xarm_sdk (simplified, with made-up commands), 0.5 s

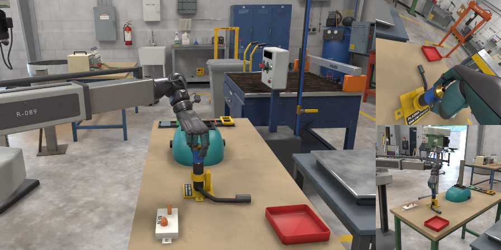R 573 444 148, -1 0 -100, 73 -68 0, 29, tips 15 25 122, 24 69 123, 6 69 123, -8 29 70, -16 30 60. Camera 731 -547 553, -18 94 -30, 98 19 -1
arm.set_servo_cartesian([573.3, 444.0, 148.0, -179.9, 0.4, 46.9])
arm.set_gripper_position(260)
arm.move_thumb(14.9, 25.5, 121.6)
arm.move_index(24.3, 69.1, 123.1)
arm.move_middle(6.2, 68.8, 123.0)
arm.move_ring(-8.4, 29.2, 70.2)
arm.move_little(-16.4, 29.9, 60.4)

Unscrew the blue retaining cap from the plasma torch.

arm.set_servo_cartesian([573.1, 443.9, 147.0, -179.8, -0.1, 106.8])
arm.set_gripper_position(125)
arm.move_thumb(16.6, 44.3, 115.7)
arm.move_index(22.7, 57.7, 120.9)
arm.move_middle(6.0, 58.0, 119.5)
arm.move_ring(-8.2, 28.4, 63.7)
arm.move_little(-16.3, 30.8, 57.9)
